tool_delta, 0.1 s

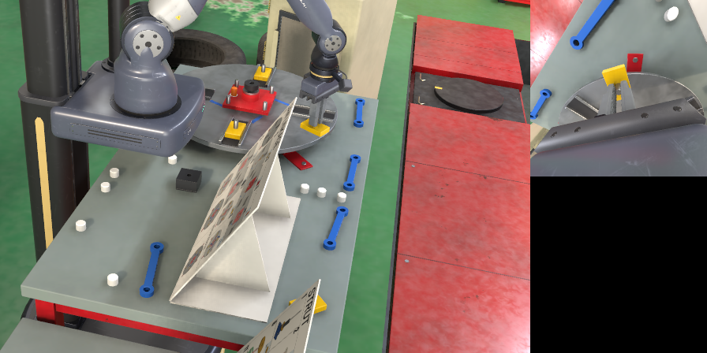R 213 900 1609, 0 100 0, -63 0 -78, 11. Base. Camera 1011, 5 56 83, 100 -9 0

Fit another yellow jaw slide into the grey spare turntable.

R460450500500499465489 B500500500
